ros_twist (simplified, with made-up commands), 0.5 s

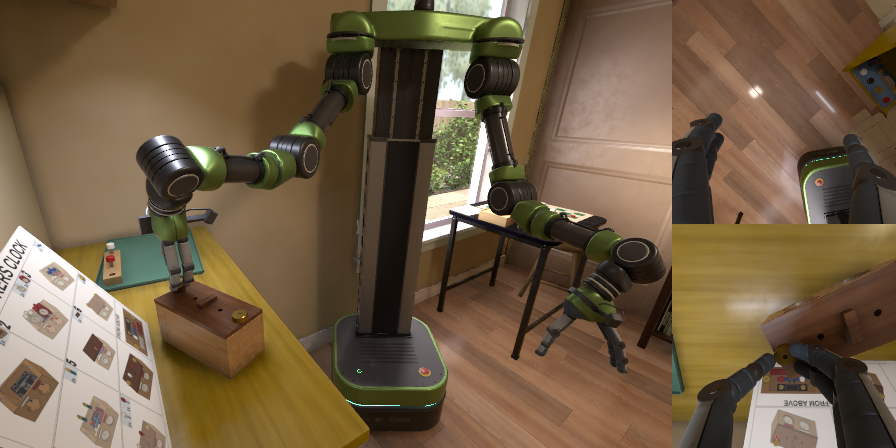R 612 -564 941, 0 0 -100, 77 64 0, 17, tips 0 -18 147, 12 15 146, -12 17 148. L 613 282 766, 22 -6 -97, -25 -97 0, 126, tips 0 75 145, 12 -74 147, -12 -74 147. Base. Camera 1159 -273 1258, -94 2 -34, 1 100 3

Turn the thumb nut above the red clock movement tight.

right_twist: {linear: {x: 0.000, y: -0.001, z: 0.002}, angular: {x: 0.01, y: 0.01, z: 2.02}}
right_gripper: {position: 0.014}
right_thumb: {thumb_x: 0.000, thumb_y: 0.002, thumb_z: -0.002}
right_index: {index_x: 0.000, index_y: 0.000, index_z: 0.000}
right_middle: {middle_x: 0.000, middle_y: -0.013, middle_z: -0.005}
left_twist: {linear: {x: -0.001, y: 0.000, z: 0.001}, angular: {x: 0.00, y: 0.00, z: 0.00}}
left_gripper: {position: 0.126}
left_thumb: {thumb_x: 0.000, thumb_y: 0.000, thumb_z: 0.000}
left_index: {index_x: 0.000, index_y: 0.000, index_z: 0.000}
left_middle: {middle_x: 0.000, middle_y: 0.000, middle_z: 0.000}
cmd_vel: {linear: {x: 0.000, y: 0.000}, angular: {z: 0.000}}
